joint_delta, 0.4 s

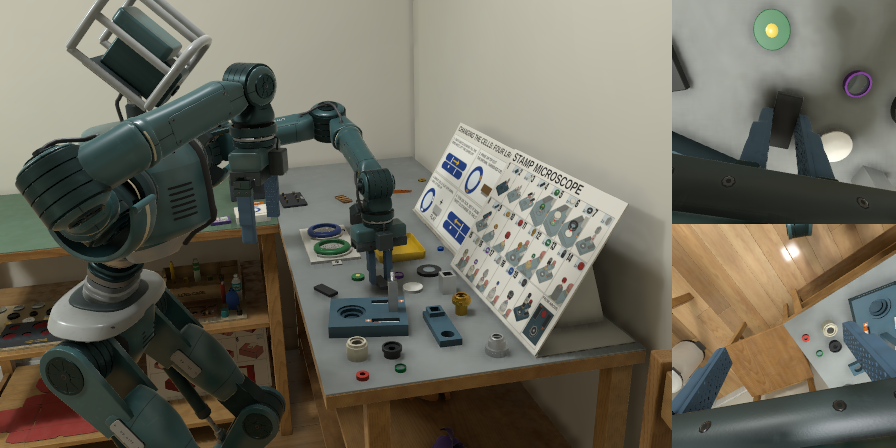R joints 132 58 -100 116 -58 104 -120, 343 -241 288, 0 -1 -100, 0 100 -1, 110. L joints 97 33 -109 98 -86 73 1, 469 134 30, 0 0 -100, 88 47 0, 23. Torso joints 300. Base. Camera 659 -1148 616, -20 92 -33, 98 19 -5

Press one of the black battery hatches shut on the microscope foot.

L531477524488537537626491
